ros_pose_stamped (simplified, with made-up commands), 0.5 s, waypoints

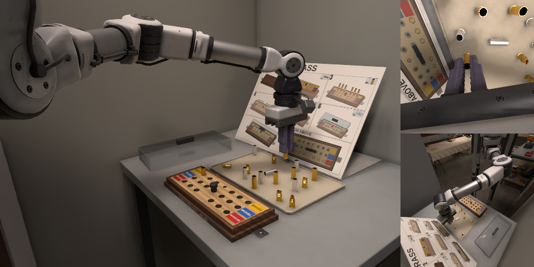R 834 -161 65, 1 0 -100, -90 43 -1, 10. Base. Camera 73 -390 374, 79 52 -32, 53 -84 -6
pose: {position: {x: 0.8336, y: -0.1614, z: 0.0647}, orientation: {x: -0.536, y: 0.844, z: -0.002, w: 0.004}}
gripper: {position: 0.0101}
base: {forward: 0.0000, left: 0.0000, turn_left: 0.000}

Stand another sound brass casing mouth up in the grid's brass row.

pose: {position: {x: 0.7003, y: -0.0621, z: 0.0770}, orientation: {x: -0.539, y: 0.842, z: 0.001, w: 0.001}}
gripper: {position: 0.0062}
base: {forward: -0.0001, left: 0.0001, turn_left: 0.000}
